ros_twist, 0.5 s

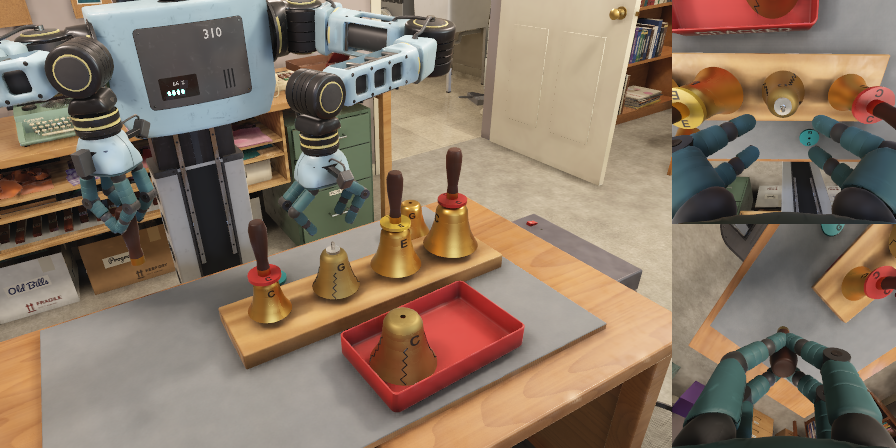R 355 -198 249, 0 0 -100, 73 69 0, 0, tips 20 -3 129, 19 6 130, -19 4 130, -19 -5 130. L 415 98 173, -1 0 -100, 0 -100 0, 52, tips 19 34 117, 19 -34 117, -19 -34 117, -19 34 117. Base. Camera 1104 -212 599, -79 37 -49, 46 88 -6

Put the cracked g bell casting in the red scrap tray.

right_twist: {linear: {x: 0.000, y: 0.000, z: 0.000}, angular: {x: 0.00, y: 0.00, z: 0.00}}
right_gripper: {position: 0.000}
right_thumb: {thumb_x: 0.000, thumb_y: 0.000, thumb_z: 0.000}
right_index: {index_x: 0.000, index_y: 0.000, index_z: 0.000}
right_middle: {middle_x: 0.000, middle_y: 0.000, middle_z: 0.000}
right_ring: {ring_x: 0.000, ring_y: 0.000, ring_z: 0.000}
left_twist: {linear: {x: 0.008, y: 0.001, z: -0.138}, angular: {x: 0.00, y: 0.00, z: 0.00}}
left_gripper: {position: 0.052}
left_thumb: {thumb_x: 0.000, thumb_y: 0.000, thumb_z: 0.000}
left_index: {index_x: 0.000, index_y: 0.000, index_z: 0.000}
left_middle: {middle_x: 0.000, middle_y: 0.000, middle_z: 0.000}
left_ring: {ring_x: 0.000, ring_y: 0.000, ring_z: 0.000}
cmd_vel: {linear: {x: 0.000, y: 0.000}, angular: {z: 0.000}}
